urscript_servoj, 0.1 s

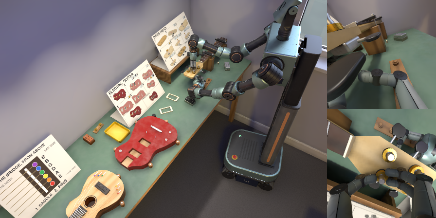R joints 43 -14 66 -11 -109 -102, 615 -122 141, 0 0 -100, -31 95 0, 16, tips 0 -18 129, 12 15 130, -12 16 130. L joints 33 -12 33 71 -78 -44, 528 -116 53, -5 -98 -21, -92 13 -37, 55, tips 0 -28 107, 12 -99 132, -12 -100 131. Torso joints 755. Base. Camera 140 1462 1497, 29 -60 -74, -93 -37 -6
servoj([0.7576, -0.2460, 1.1475, -0.1930, -1.9109, -1.7824]) # right
rq_move(222) # right
set_thumb([0.000, -0.018, 0.129]) # right
set_index([0.012, 0.015, 0.130]) # right
set_middle([-0.012, 0.016, 0.130]) # right
servoj([0.5728, -0.2094, 0.5703, 1.2387, -1.3619, -0.7698]) # left
rq_move(144) # left
set_thumb([0.000, -0.028, 0.107]) # left
set_index([0.012, -0.099, 0.132]) # left
set_middle([-0.012, -0.100, 0.131]) # left
set_torso([0.755])
set_base([0.000, 0.000, 0.0000])

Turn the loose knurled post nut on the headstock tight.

servoj([0.7595, -0.2451, 1.1425, -0.1911, -1.9104, -1.3453]) # right
rq_move(252) # right
set_thumb([0.000, -0.007, 0.124]) # right
set_index([0.012, 0.007, 0.127]) # right
set_middle([-0.012, 0.006, 0.126]) # right
servoj([0.5662, -0.2099, 0.5843, 1.2373, -1.3619, -0.7809]) # left
rq_move(141) # left
set_index([0.012, -0.105, 0.126]) # left
set_base([0.000, 0.000, -0.0002])
